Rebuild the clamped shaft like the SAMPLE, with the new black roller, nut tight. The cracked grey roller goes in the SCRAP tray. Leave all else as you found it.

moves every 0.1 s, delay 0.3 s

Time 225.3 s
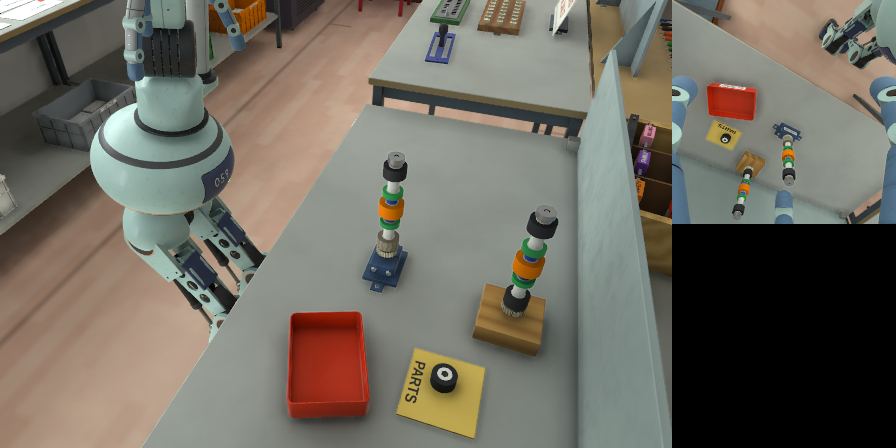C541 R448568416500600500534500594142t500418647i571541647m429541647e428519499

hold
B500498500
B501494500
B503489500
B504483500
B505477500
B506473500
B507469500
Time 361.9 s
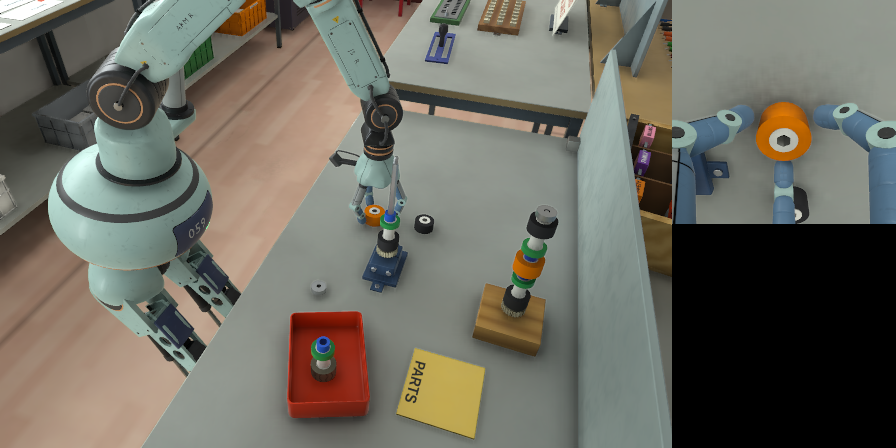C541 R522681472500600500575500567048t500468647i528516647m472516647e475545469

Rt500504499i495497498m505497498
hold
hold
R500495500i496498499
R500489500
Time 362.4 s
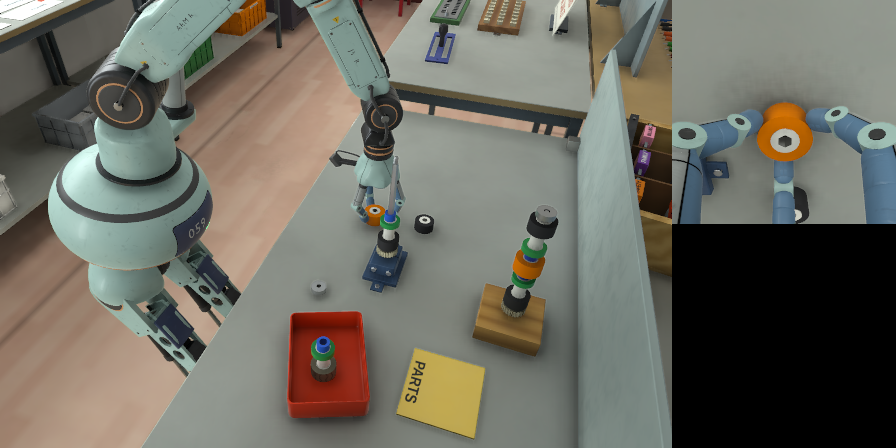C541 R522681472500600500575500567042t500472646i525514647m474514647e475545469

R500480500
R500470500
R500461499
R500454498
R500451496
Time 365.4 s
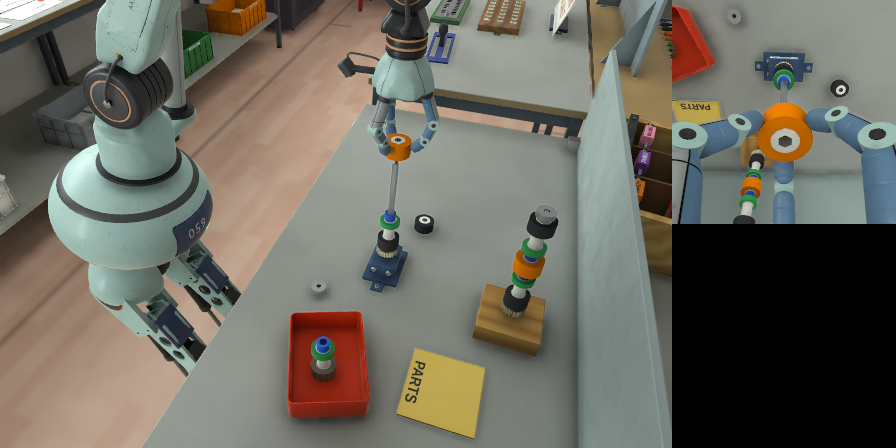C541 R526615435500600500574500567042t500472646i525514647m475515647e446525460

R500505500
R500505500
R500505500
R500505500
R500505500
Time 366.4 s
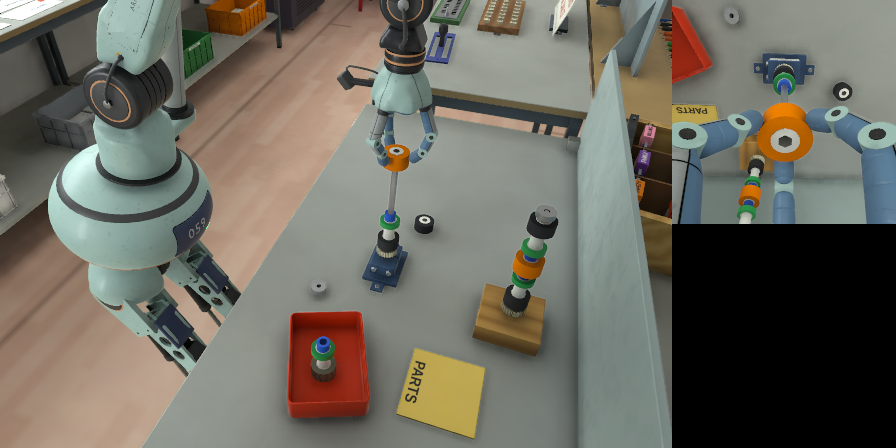C541 R526620435500600500574500567042t500472646i525514647m474515647e448526459

R500504500
R500510500
R500519500
R500526500
R500528500
R500524500499500500500
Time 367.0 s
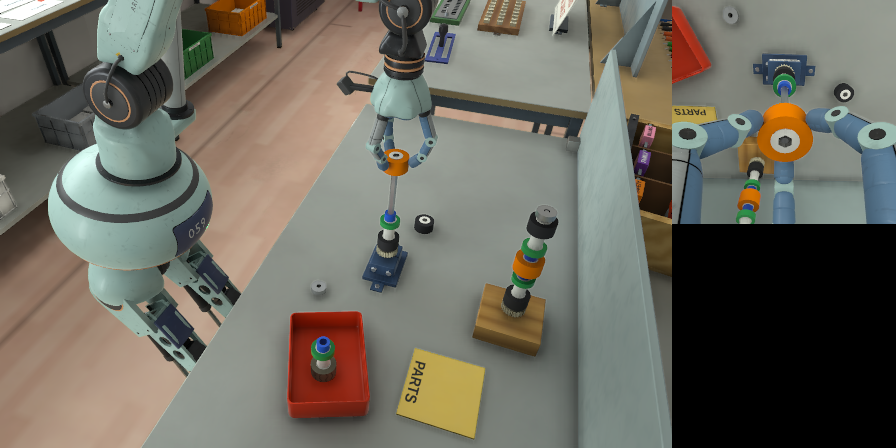C541 R526624435500600500574500567042t500472646i525514647m474515647e450527459

R500515502493501499500t500503499i495499499m504498499
R499508503486501497500
R499503504483500496500
R499503505482500496500
R499504504481500497500i498499500
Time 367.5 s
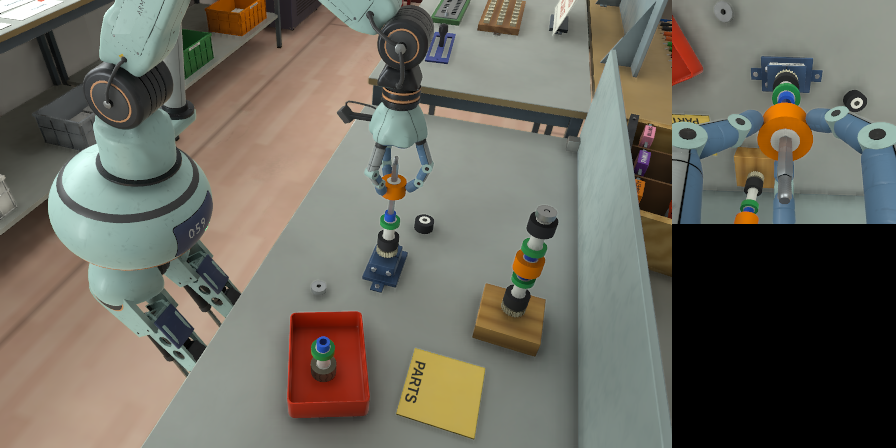C541 R526636435501600493575504566042t500472646i525515647m474515647e452528460

R499505504481500497500
R499505505482500496500
R499505504483500496500
R500504502
R501503500500500500500i500501501
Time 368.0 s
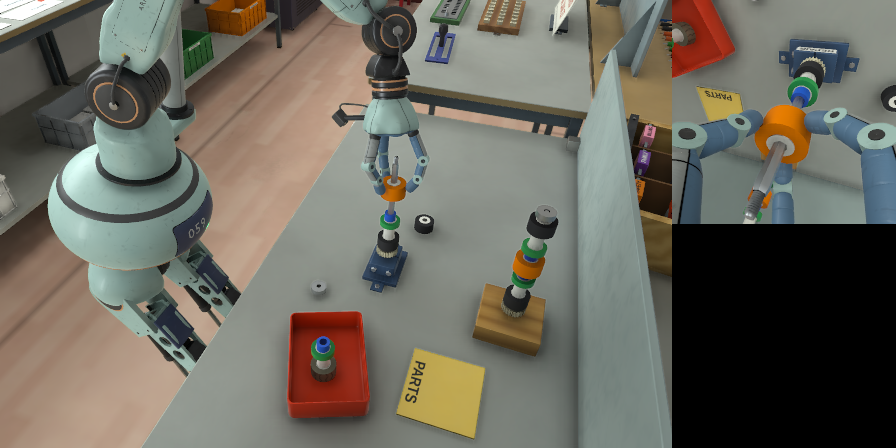C541 R526637437508591460575521563042t500472647i523514646m471514647e451527466

hold
Ri501502501m508498497
hold
hold
R500505500t500507498i498501501m511496497
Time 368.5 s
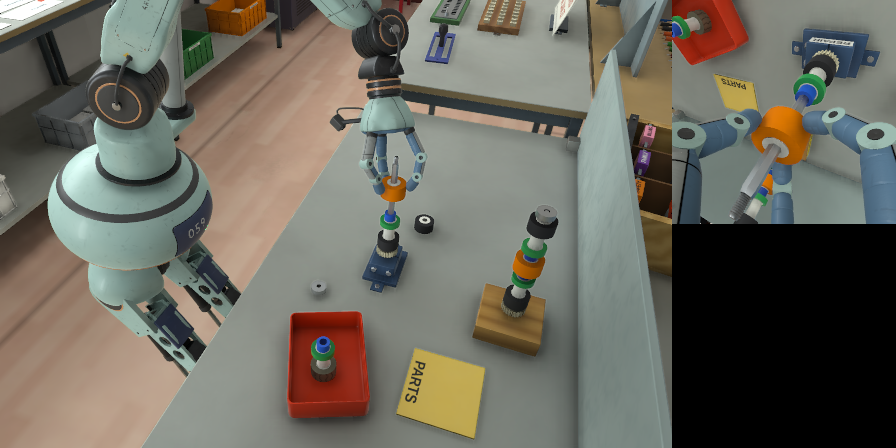C541 R526637437511587453575524561042t500471647i523513645m471514647e451527467

R500509500t500508497m512496496
R500515500
R500520500m511496497
R501519500
R501516500
R500512499
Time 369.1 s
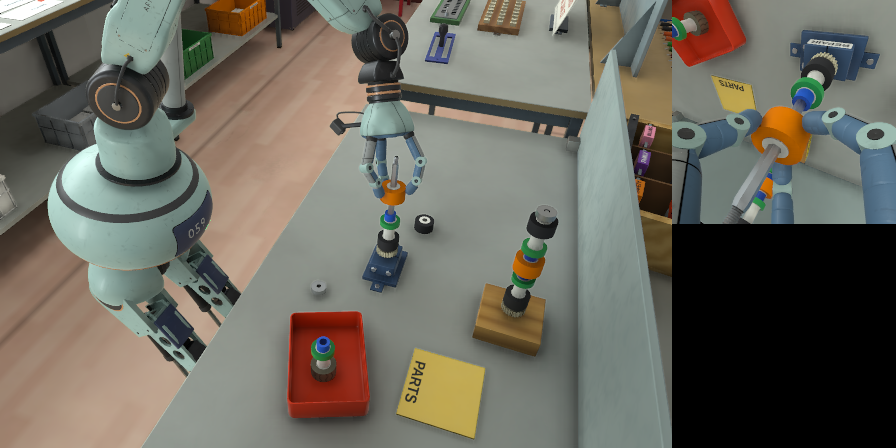C541 R526641437511587453575524561042t500471646i523513645m472514647e454529467

R500510499t500506498i498501500m509497497
Rt500502499i499500500m503499499
Rt500499500i501500500m499500500
Rt500497500i503502500m497502500
Rt500495500i505503501m496503500
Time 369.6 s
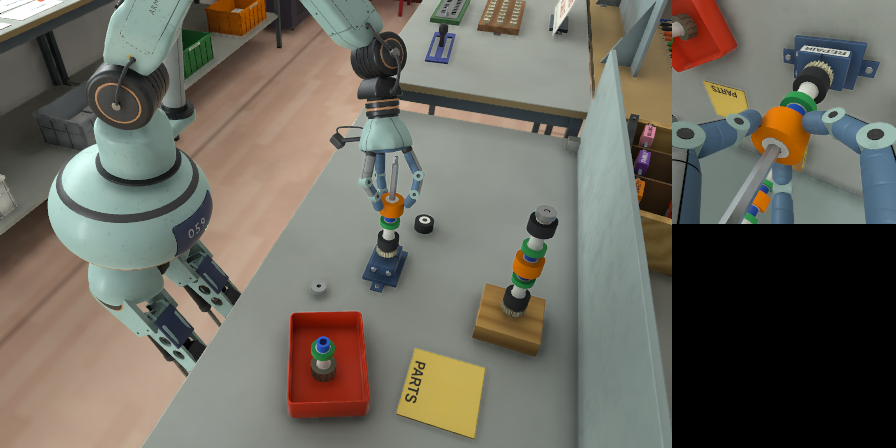C541 R526647437511588453575524561042t500471646i523512645m472514647e457531467

Rt500489500i512508502m493506500
Rt500492500i511507501m495504499
R500499500i508505501m497503499
R500499501
R499498504m500501500
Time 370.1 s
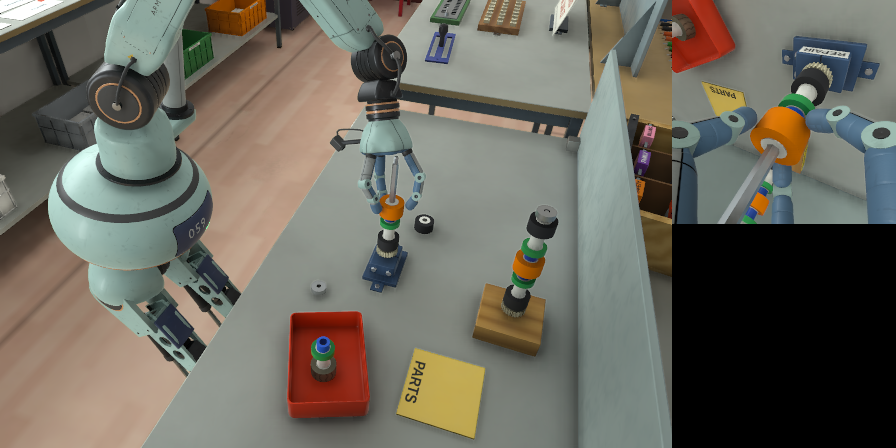C541 R526648437511587453575524561057t500462647i530517646m466518647e458531467

R498497509
R496495518
R493493526501500501500t500506500i495497500m505497500
R485493528505497502500t500512500i490494500m510494500
R476495527510493504500t500512500i490494500m510494500
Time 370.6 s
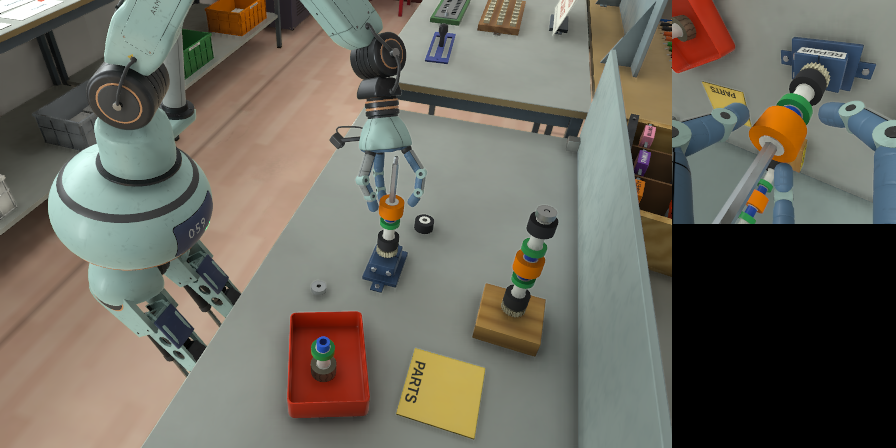C541 R525647440511587452576524561065t500460647i535520646m464520646e456530469

R466499517513491505500t500512500i490494500m510494500
R462502504514490506500t500502499i497499499m503499499
R467505485514490506500t500505499i493496498m507496498
R474507468514490506500t500501500i499500500m501500500
R481507458512491505500t500505499i495497499m505497499
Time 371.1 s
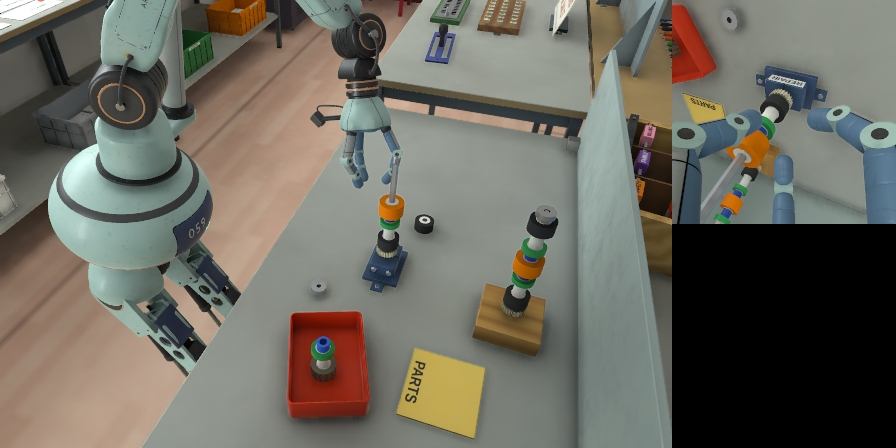C541 R512645453509594467567519572039t500474647i524514647m475514647e443523469

R486507454510493504500t500501501i499500501m502499501
R491507453506495503500t500501500i498499500m502499500
R494508451503496502500t500499501i500500501m500500501
R496508451502497501500t500503499i497498499m503498499
R496507450502498501500t500499500i501501500m499500500
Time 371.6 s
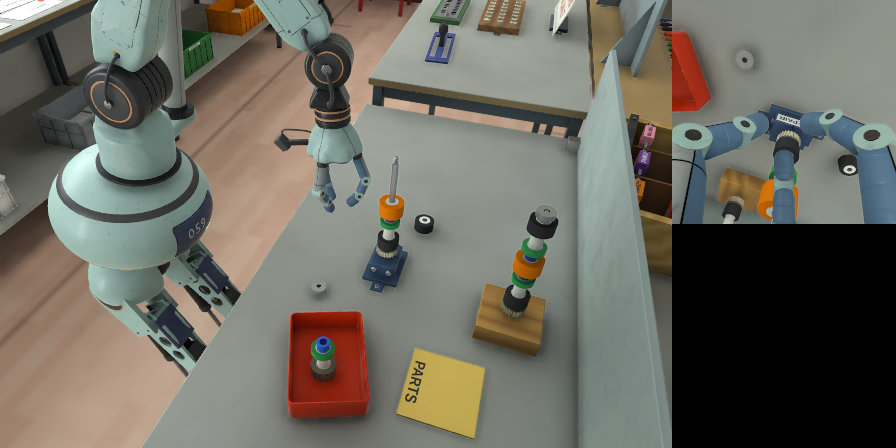C541 R500648434504599490554506584030t500477646i520512646m480512646e442523459

R496507450501498501500i500500501m500500501
R496507452501498501500t500499501m499501501
R496507452501498501500
R497508450502498501500
R497507452502499501500
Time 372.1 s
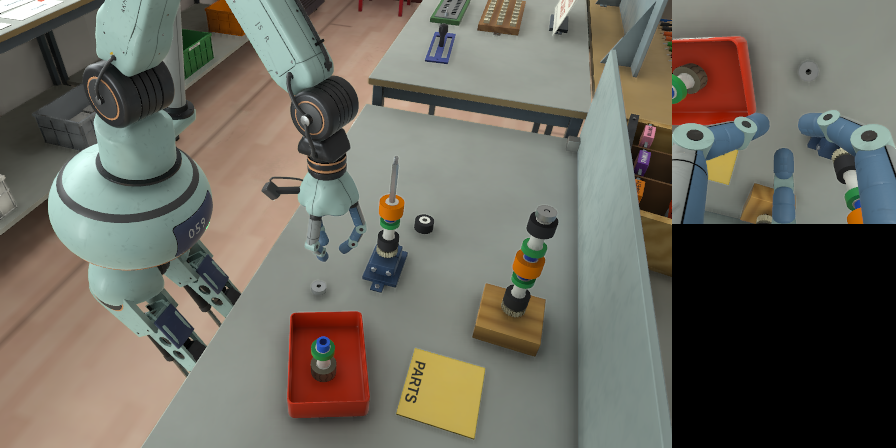C541 R498653404502600496549503587031t500476646i520512647m480511647e448529446

R497507454501499501500
R497508461501498501500
R497508471
R499509483
R500509494
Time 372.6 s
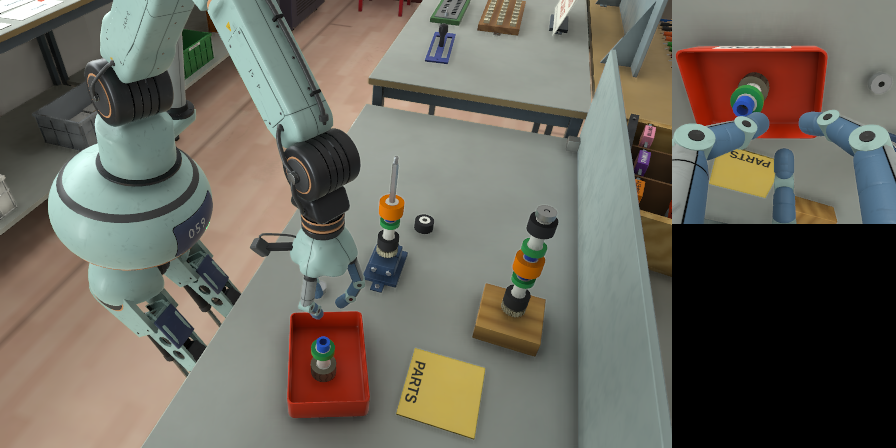C541 R496657381501600500547500588030t500477647i520511647m480512647e452539430

R500505499
R500502500
hold
hold
R500503500
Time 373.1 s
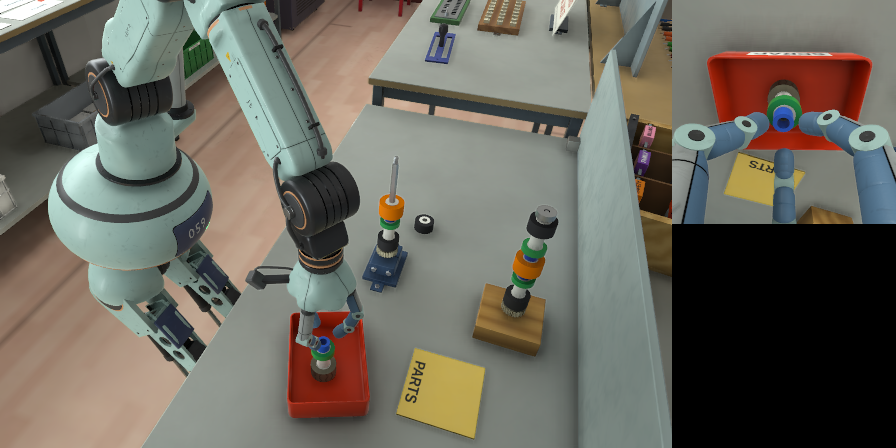C541 R496661374500600500546500589030t500477647i520511647m480512647e453542427

R500507500
R500511500
R500512500
R500511500
R500508500
hold
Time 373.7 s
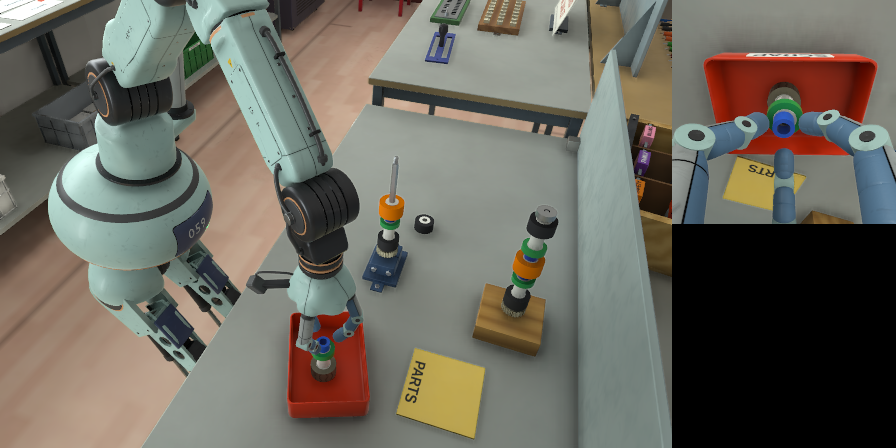C541 R496664374500600500546500589030t500477647i520511647m480512647e455544425

hold
Rt500506500i495497500m504497500
R500500500
Rt500506500i495497500m505497500
Rt500505500i495497500m505497500
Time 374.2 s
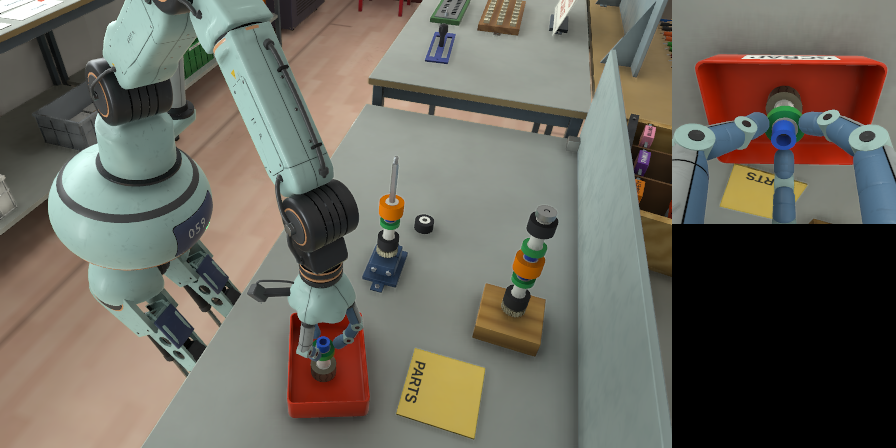C541 R496667374500600500546500589028t500478647i519511647m480511647e455545425

Rt500502499i498499499m502499499
Rt500503498i495497497m504498497
Rm504498497
hold
hold
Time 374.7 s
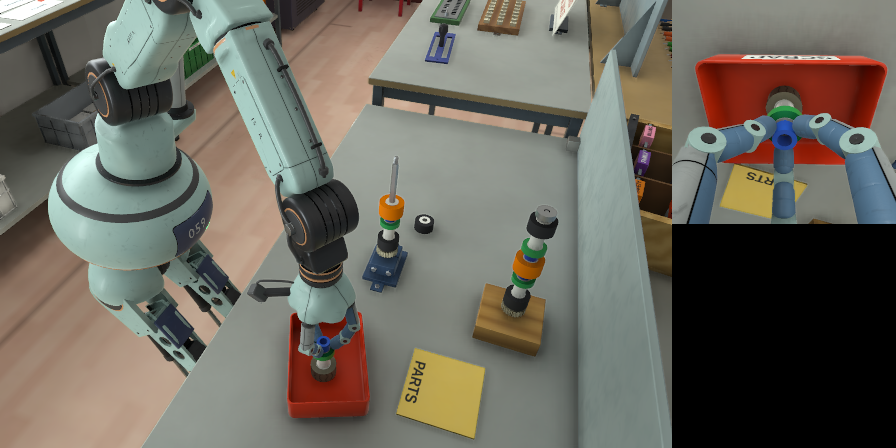C541 R496667374500600500546500589017t500484646i514508647m485509646e455545425

R500495500
R501489501
R502480503
R503472507
R507464516501503500500
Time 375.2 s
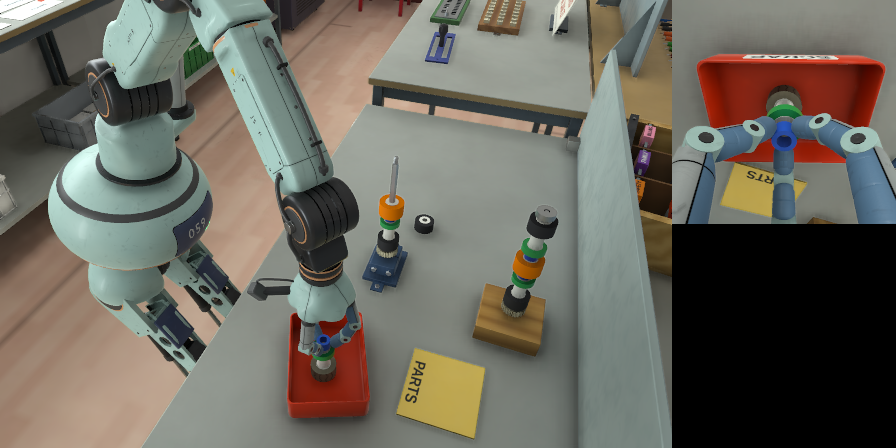C541 R496665374500600500546500589017t500484646i514508646m485509646e455544426

R512461524501505500500
R514462529500506501500
R515464532500506501500
R517463533501506500500
R517464532501506500500
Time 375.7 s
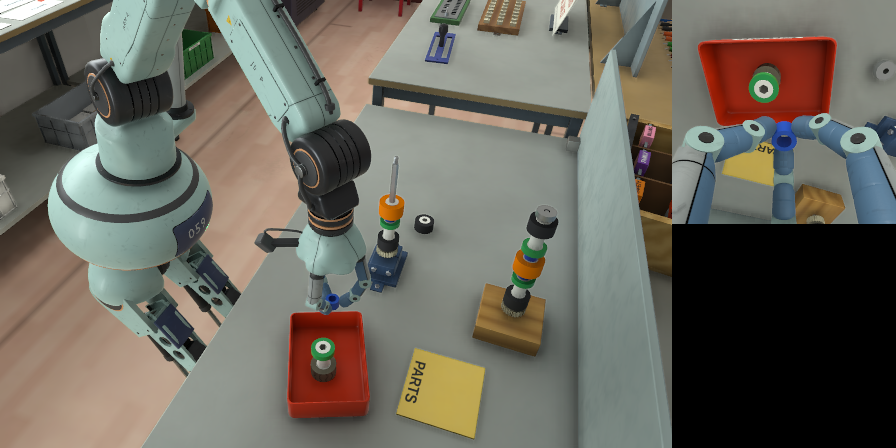C541 R501646384500600500552500586017t500484646i514508646m485509646e450535437

R516464532501506500500
R516465532501506500500
R517466533501506500500
R518469535501506500500
R519476539500506500500
